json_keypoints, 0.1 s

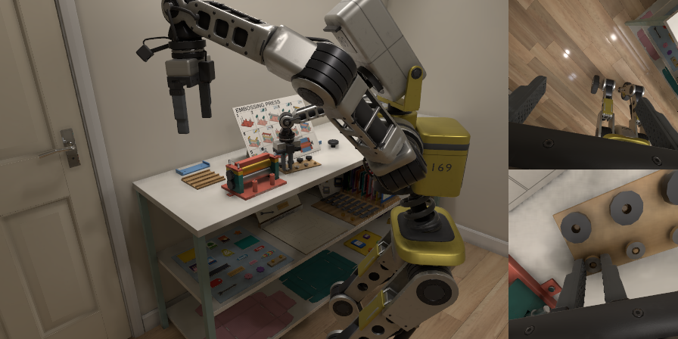R 406 -467 25, 0 0 -100, -83 -56 0, 19. L 458 317 442, 0 0 -100, 0 -100 0, 110. Base. Camera 157 985 622, 24 -89 -38, -97 -25 -5
{"right": {"points": [405.7, -467.1, 144.9, 421.9, -456.1, 24.8, 389.3, -478.4, 24.9]}, "left": {"points": [458.0, 316.6, 561.5, 458.0, 251.5, 441.6, 458.0, 381.5, 441.5]}, "base": [0.0, 0.0, 0.000]}

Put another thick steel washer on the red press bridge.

{"right": {"points": [405.7, -467.0, 150.4, 417.4, -459.2, 30.4, 393.8, -475.3, 30.4]}}
